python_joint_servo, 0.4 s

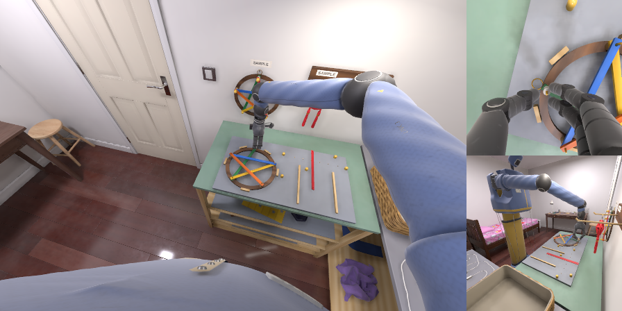R joints 85 2 -117 61 -64 8 -43, 885 81 78, 1 -1 -100, -96 -26 -1, 15, tips 0 -20 177, 15 18 178, -15 18 178. Torso joints 877. Base. Camera 133 18 887, 60 17 -78, 27 -96 0
arm.servo_j([1.489, 0.030, -2.041, 1.061, -1.114, 0.136, -0.751])
arm.gripper.move(0.015)
arm.move_thumb(0.000, -0.020, 0.177)
arm.move_index(0.015, 0.018, 0.178)
arm.move_middle(-0.015, 0.018, 0.178)
torso.move(0.877)
base.move(0.000, 0.000, 0.000)

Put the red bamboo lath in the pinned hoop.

arm.servo_j([1.518, 0.208, -1.981, 1.350, -1.046, -0.084, -0.540])
arm.move_index(0.015, 0.019, 0.178)
